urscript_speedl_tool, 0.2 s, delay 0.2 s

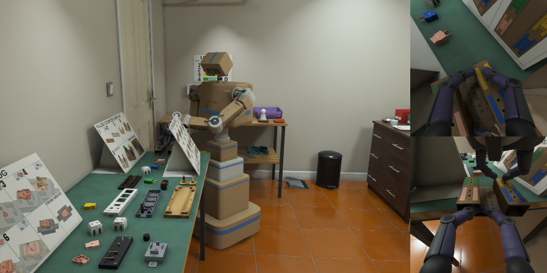R -211 569 2002, -21 25 -94, -97 3 23, 0, tips 0 -5 144, 0 8 145. L -286 539 1920, -41 70 -58, -82 0 57, 12, tips 0 15 146, 0 -14 146. Base. Camera 587, 0 24 97, 100 0 0

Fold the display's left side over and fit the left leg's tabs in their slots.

speedl(in_tool([-0.001, -0.026, 0.000, 0.00, 0.00, 0.00]), a=5) # right
rq_move(254) # right
set_thumb([0.000, 0.000, 0.000]) # right
set_index([0.000, 0.000, 0.000]) # right
speedl(in_tool([-0.007, -0.022, -0.006, 0.00, 0.00, 0.00]), a=5) # left
rq_move(236) # left
set_thumb([0.000, 0.000, 0.000]) # left
set_index([0.000, 0.000, 0.000]) # left
set_base([0.000, 0.000, 0.00])
